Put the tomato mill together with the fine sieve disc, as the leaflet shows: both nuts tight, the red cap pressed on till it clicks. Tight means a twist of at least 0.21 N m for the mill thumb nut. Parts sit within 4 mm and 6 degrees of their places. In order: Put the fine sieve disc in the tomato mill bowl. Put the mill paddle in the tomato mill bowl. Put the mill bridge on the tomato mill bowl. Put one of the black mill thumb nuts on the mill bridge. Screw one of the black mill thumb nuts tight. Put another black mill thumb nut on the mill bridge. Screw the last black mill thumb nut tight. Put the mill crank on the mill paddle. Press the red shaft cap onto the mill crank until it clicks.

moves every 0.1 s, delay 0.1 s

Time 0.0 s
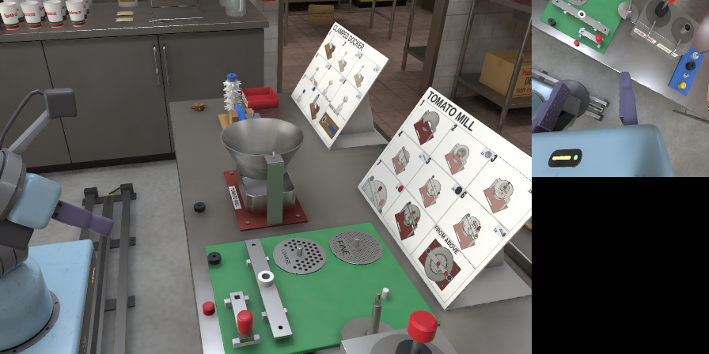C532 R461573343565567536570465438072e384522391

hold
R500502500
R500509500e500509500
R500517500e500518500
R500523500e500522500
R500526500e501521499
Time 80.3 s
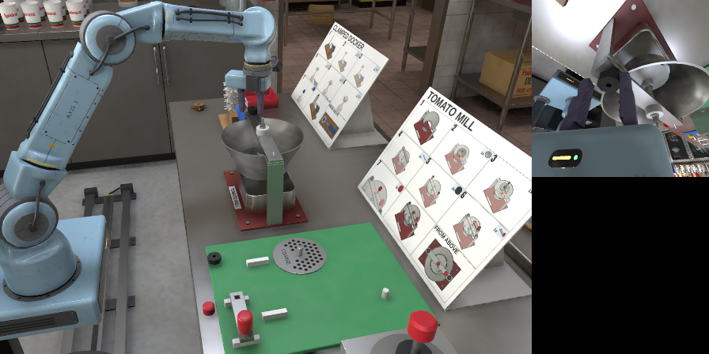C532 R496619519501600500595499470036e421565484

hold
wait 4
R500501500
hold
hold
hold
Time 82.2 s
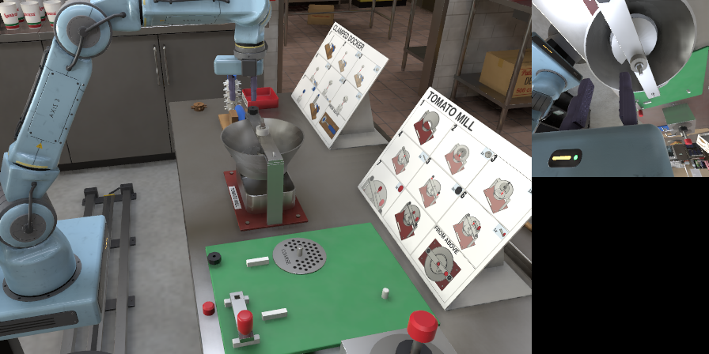C532 R492603498502600501600498499036e415557473

R488500447500482501500
R488502447499483500503
R489508450499483500500
R490516454500482500500
R492526459500482500500
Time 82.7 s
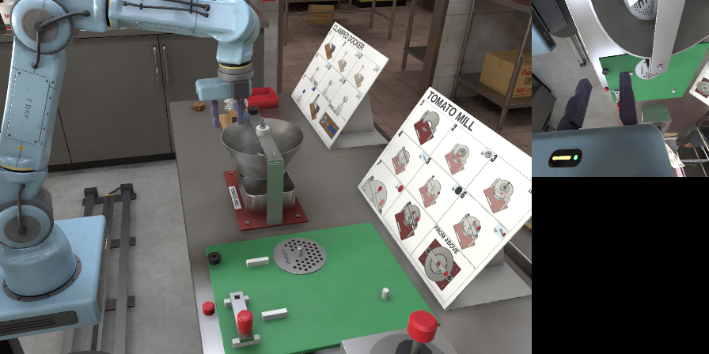C532 R486605469502600501595498533039e405550459

R492534462499482500500
R492539465499483501500
R492541466500483501500
R493542466500482500500
R493542466500482500500
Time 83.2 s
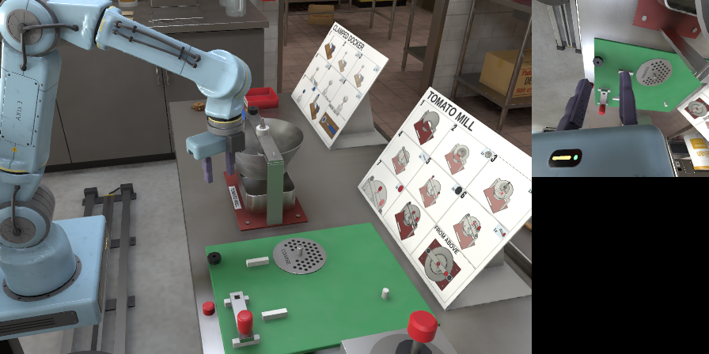C532 R482623451501600501580499559039e403549453

R493541468499483500500
R493540471499485500500
R494538478500489500500
R497532486500493500500
R499523493
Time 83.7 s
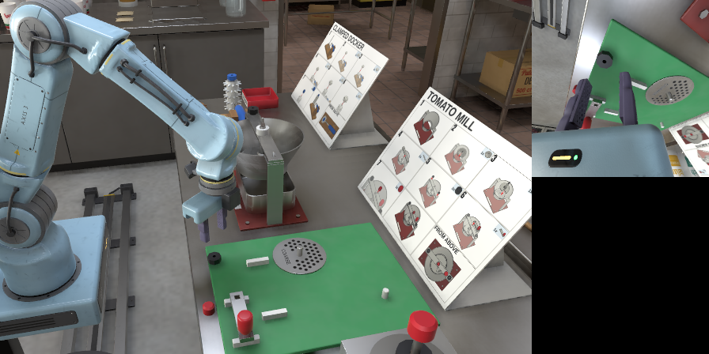C532 R479647435501600501559499581039e410552449

R499514497
R500506499
R500502500
hold
hold
R499501500500496500500
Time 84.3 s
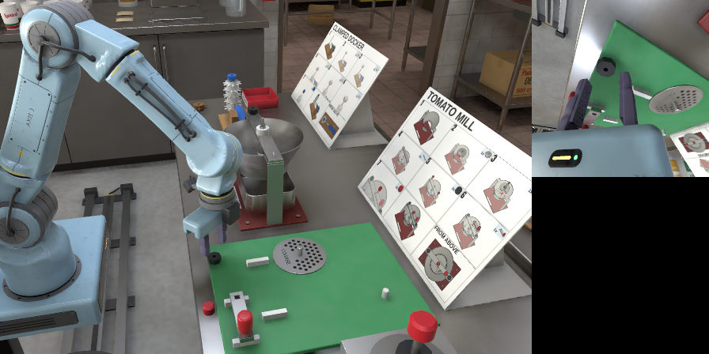C532 R478653433501600500557499582039e414553448

R499502500500493500500
R498503500500488500500
R498505500500484500500
R497507500500484500500
R497510499500486500500
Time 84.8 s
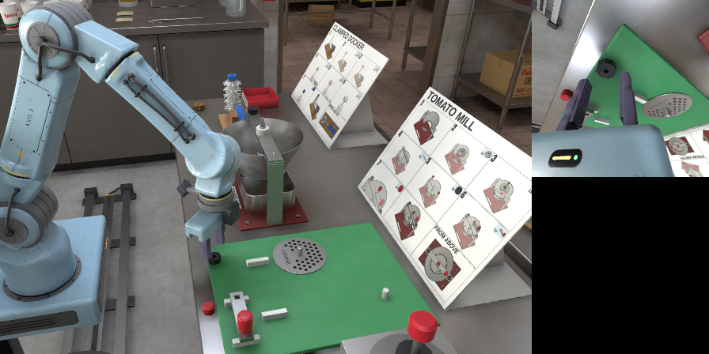C532 R478654433501600500543499590039e414553447

R498514499500491500500
R499516498500496500500
R499512498500498500500
R499506499
R500503500
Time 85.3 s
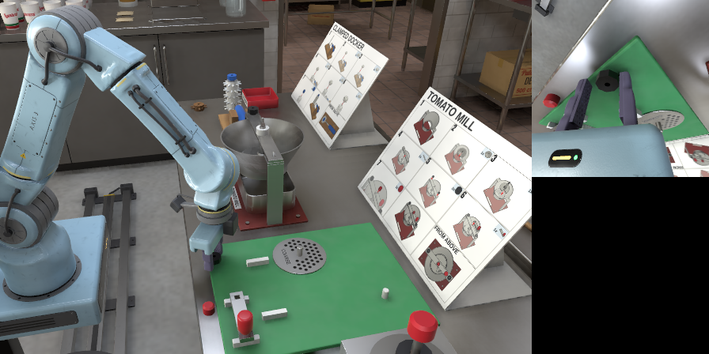C532 R477661433501600500529499596039e418555446

hold
R500500500
R500499500500500500479
hold
R500500500
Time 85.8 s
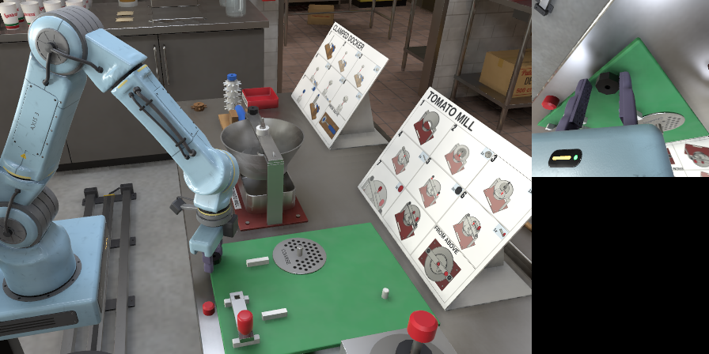C532 R477661432501600500528499596039e418555446

hold
hold
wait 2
R500501500500500500490
hold
hold
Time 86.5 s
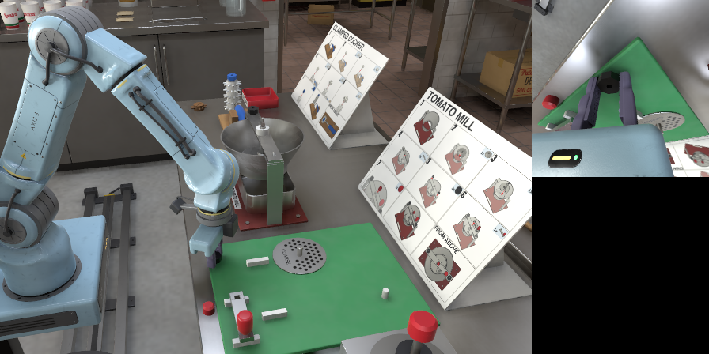C532 R477661432501600500528499596025e418555446

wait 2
R500495500
R500489501500499500500
R502477503500493500500
R505467507500485500500
R509457511500474500500
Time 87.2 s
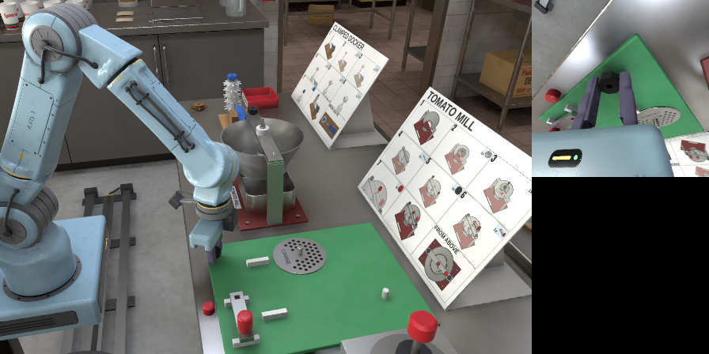C532 R477658433501600500527500596025e415553446

R512453515500465500500
R513451517500460500500
R514452518500458500500
R516453521500457500500
R519457524500456500500
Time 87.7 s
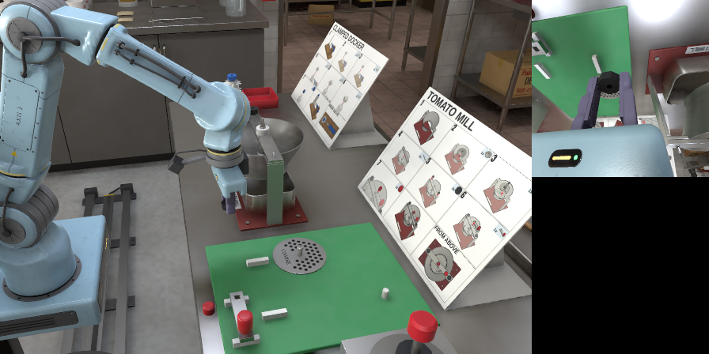C532 R483631441502600500461501592025e407550446

R523464530500455500500
R527472534500456501500
R529479537500458501500
R528485535500461500500
R522494528500469500500
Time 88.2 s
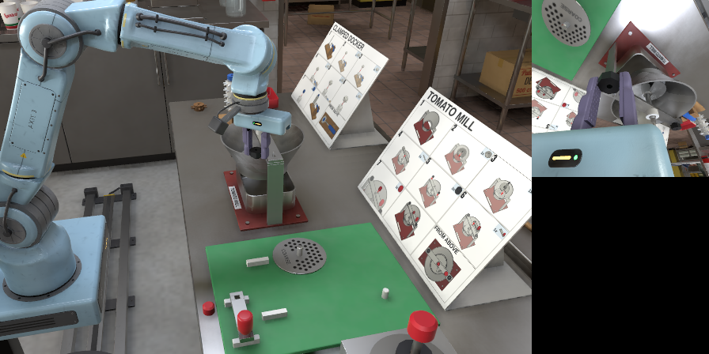C532 R495612457501600500406501535025e414553448

R515502519500479500500
R508507510500488500500
R503509503
hold
R499502500
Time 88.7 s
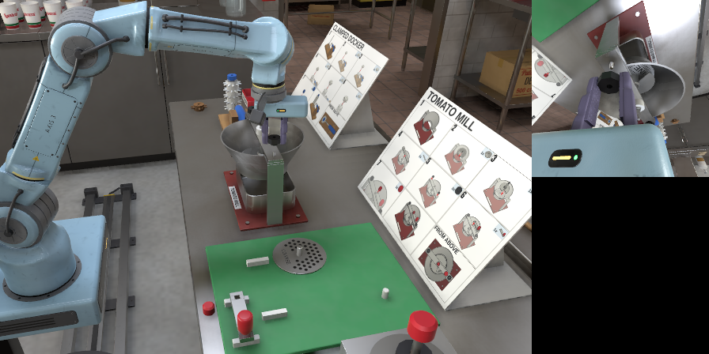C532 R502613466501600499400501501025e422557450

hold
R500500500
hold
R500502500
R500505500501499500500
R500506499
